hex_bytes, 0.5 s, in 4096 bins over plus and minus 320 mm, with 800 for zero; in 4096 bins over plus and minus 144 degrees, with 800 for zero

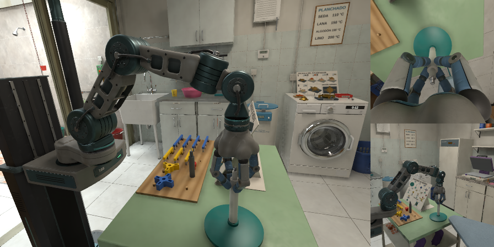R 118 313 429, 0 100 1, 14 1 -99, 17, tips 0 -18 155, 19 0 157, 0 18 156, -17 0 155. Base. Camera 471, -2 30 95, 100 5 0

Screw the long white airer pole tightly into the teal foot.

7FE7F28078017FF7B7FC48008008008027FA7FD8008008007FF7FA805800800800
